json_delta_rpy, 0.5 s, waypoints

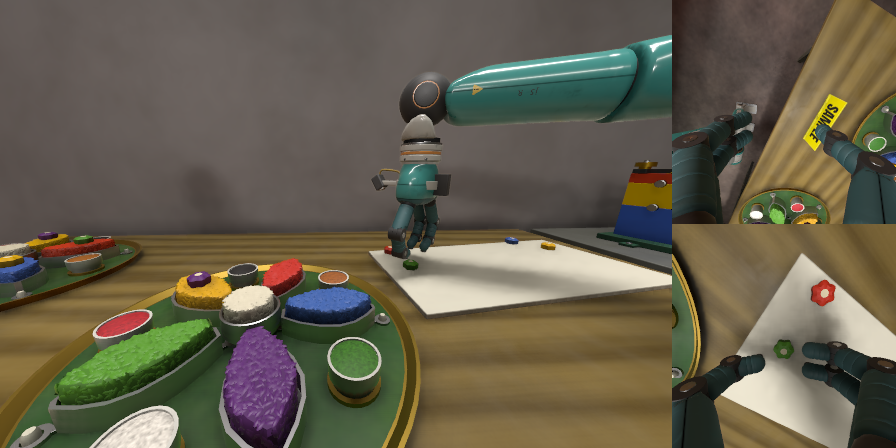R 499 -242 34, 0 1 -100, 56 -83 0, 35, tips 0 -27 130, 12 25 131, -12 25 131. L 304 442 153, 0 1 -100, 99 17 0, 70, tips 0 44 145, 12 -43 146, -12 -43 147. Base. Camera 187 -25 171, 94 -26 -23, -26 -96 0

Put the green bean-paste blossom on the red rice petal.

{"right": {"position": {"x": -0.9, "y": 0.2, "z": -16.0}, "grip": 0.17, "thumb": {"thumb_x": 0.0, "thumb_y": 8.0, "thumb_z": 0.0}, "index": {"index_x": 0.0, "index_y": -6.7, "index_z": 0.0}, "middle": {"middle_x": 0.0, "middle_y": -6.7, "middle_z": 0.0}}, "left": {"position": {"x": 0.0, "y": 0.0, "z": -0.1}, "thumb": {"thumb_x": 0.0, "thumb_y": -0.1, "thumb_z": -0.1}, "middle": {"middle_x": 0.0, "middle_y": -0.7, "middle_z": -0.1}}}
